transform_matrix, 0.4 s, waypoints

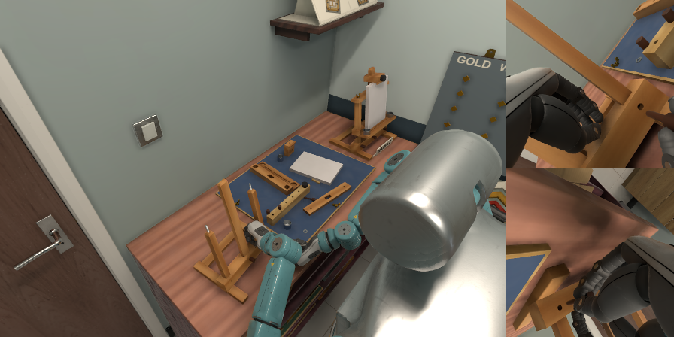R 449 -96 852, 98 12 -17, -19 85 -49, 1, tips 14 37 124, 22 46 123, 7 59 125. L 528 -36 863, 38 4 -92, -90 23 -36, 0, tips 14 -45 120, 23 -58 125, 6 -58 125. Base. Camera 67 376 1696, 56 -53 -64, -72 -69 -6
right matrix: -0.090 -0.190 0.978 0.449 -0.512 0.851 0.119 -0.096 -0.854 -0.490 -0.174 0.852; gripper: 0.001; thumb: 0.014 0.037 0.124; index: 0.022 0.046 0.123; middle: 0.007 0.059 0.125
left matrix: -0.200 -0.904 0.378 0.528 -0.972 0.230 0.038 -0.036 -0.121 -0.360 -0.925 0.863; gripper: 0.000; thumb: 0.014 -0.045 0.120; index: 0.023 -0.058 0.125; middle: 0.006 -0.058 0.125
base: 0.000 0.000 0.000

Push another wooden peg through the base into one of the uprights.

right matrix: -0.080 -0.185 0.980 0.452 -0.512 0.850 0.119 -0.098 -0.855 -0.493 -0.162 0.851; gripper: 0.000; thumb: 0.015 0.048 0.121; index: 0.022 0.044 0.123; middle: 0.006 0.049 0.120
left matrix: -0.199 -0.909 0.367 0.528 -0.972 0.231 0.044 -0.035 -0.125 -0.348 -0.929 0.854; gripper: 0.022; thumb: 0.017 -0.021 0.127
